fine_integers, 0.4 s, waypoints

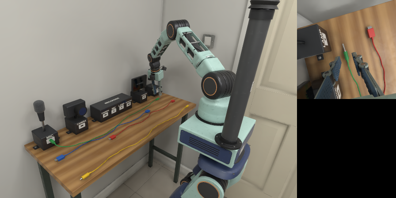R 570 -343 67, 0 -25 -97, -100 -2 0, 36. Base. Camera -203 752 622, 56 -72 -42, -77 -63 4
57041,-34298,6677,21061,-20739,2623,3620,0,0,0

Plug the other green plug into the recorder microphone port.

57326,-34368,2342,21175,-20602,2690,2620,-2,2,1
